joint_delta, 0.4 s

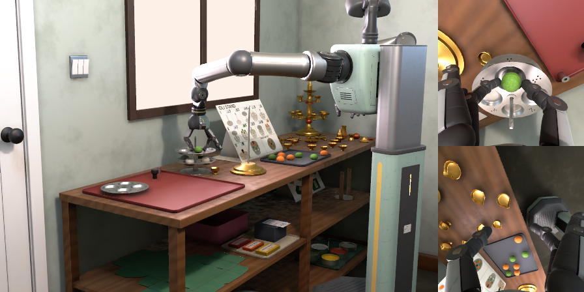R joints 127 59 -132 107 -76 15 -47, 489 -383 199, -1 0 -100, -100 0 1, 69, tips 0 -44 145, 23 101 131, 0 43 147, -23 101 131. L joints 106 76 -117 86 -72 6 -14, 497 543 118, 10 -5 -99, 43 90 0, 35, tips 0 28 145, 23 -91 139, 0 -25 147, -23 -87 141. Torso joints 729. Base. Camera -1413 1855 532, 79 -59 -17, -60 -80 0

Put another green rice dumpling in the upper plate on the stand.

R500501500500500500500501t500500500i500503497m500500500r500502498 L517501513509470500512512t500506500i500494496m500494500r500487491 B500500500
